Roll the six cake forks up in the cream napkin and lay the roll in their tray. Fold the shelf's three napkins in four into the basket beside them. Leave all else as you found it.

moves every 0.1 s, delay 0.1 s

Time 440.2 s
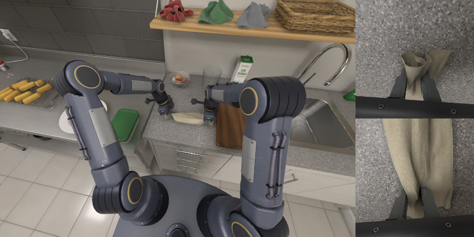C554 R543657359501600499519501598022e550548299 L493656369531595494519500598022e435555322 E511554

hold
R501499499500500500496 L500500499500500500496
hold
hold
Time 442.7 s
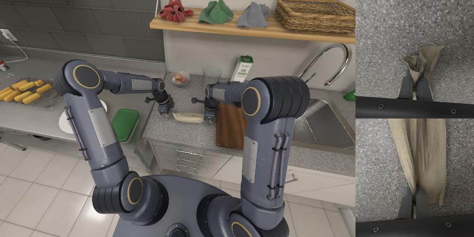C554 R543654359500600500519500598004e550547298 L493654369530595494519500598005e435554321 E511554

R500482500 L500482500
R500482499 L500482500
R501482499 L500482499
R501483499 L500482499
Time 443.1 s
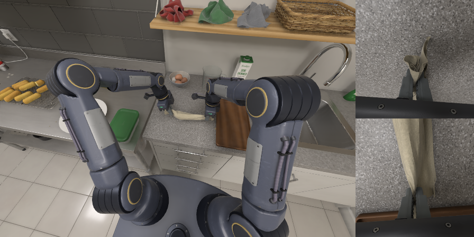C554 R543647359500600500519500598004e551544295 L493647369530595494519500598005e435551318 E511554

R501484499 L500483499
R500484500 L500484499
R500489499 L500489499
hold
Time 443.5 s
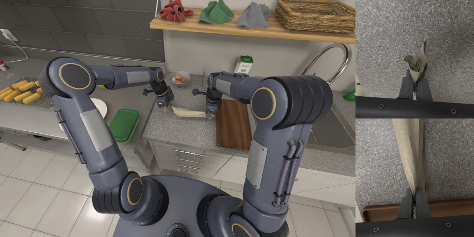C554 R543640359500600500519500598004e551543292 L493640369530595494519500598005e434549315 E511554

hold
hold
R501499499
hold
R507499501500497500500 L505498496500496500500
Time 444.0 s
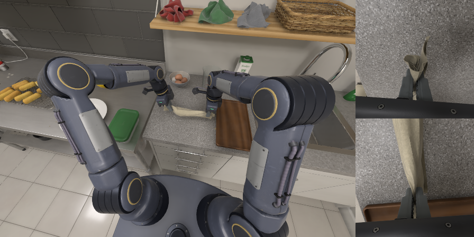C554 R543639359500600500519500598004e551542292 L493639369530595494519500598005e434549315 E511554

R517498505500491500500 L514497489499490500500
R524497509500486500500 L521497484499486500500
R527497510500484500500 L524497482498485500500
R525497510500485500500 L525496483498485500500
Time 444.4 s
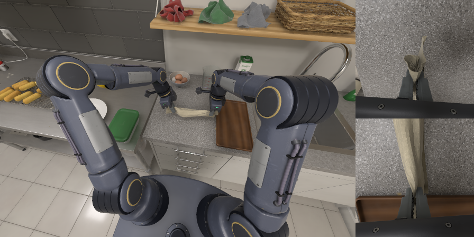C554 R548639362500600499508501600004e555543293 L498639366531595497507501600005e437546313 E511554

R524497510500485500500 L525496483498485500500
R523497510501485500500 L526497483499485499500
R522498509501485500500 L525497483499485499500
R521497509500485500500 L526497483498485500500
